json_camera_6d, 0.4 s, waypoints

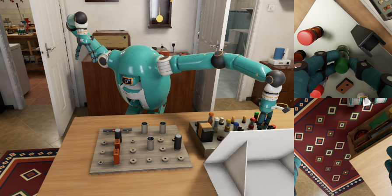R -380 -243 1244, 0 91 41, 89 19 -41, 126, tips 0 -75 146, 12 74 147, -12 74 147. L 525 133 922, 0 91 42, -72 30 -63, 13, tips 0 16 145, 12 -13 147, -12 -15 147. Base. Camera 610, 0 -91 -41
{"right": {"position": [-0.380, -0.243, 1.244], "rotation": [0.456, -0.368, 0.810, 0.890, 0.189, -0.415], "gripper": 0.126, "thumb": [0.000, -0.075, 0.146], "index": [0.012, 0.074, 0.147], "middle": [-0.012, 0.074, 0.147]}, "left": {"position": [0.525, 0.133, 0.922], "rotation": [0.693, 0.305, -0.653, -0.721, 0.296, -0.627], "gripper": 0.013, "thumb": [0.000, 0.016, 0.145], "index": [0.012, -0.013, 0.147], "middle": [-0.012, -0.015, 0.147]}, "base": [0.000, 0.000, 0.000]}

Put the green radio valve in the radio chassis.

{"right": {"position": [-0.380, -0.243, 1.244], "rotation": [0.456, -0.368, 0.810, 0.890, 0.189, -0.415], "gripper": 0.126, "thumb": [0.000, -0.075, 0.146], "index": [0.012, 0.074, 0.147], "middle": [-0.012, 0.074, 0.147]}, "left": {"position": [0.525, 0.120, 0.915], "rotation": [0.693, 0.303, -0.654, -0.721, 0.296, -0.627], "gripper": 0.029, "thumb": [0.000, 0.026, 0.145], "index": [0.012, -0.025, 0.147], "middle": [-0.012, -0.025, 0.147]}, "base": [0.000, 0.000, 0.000]}
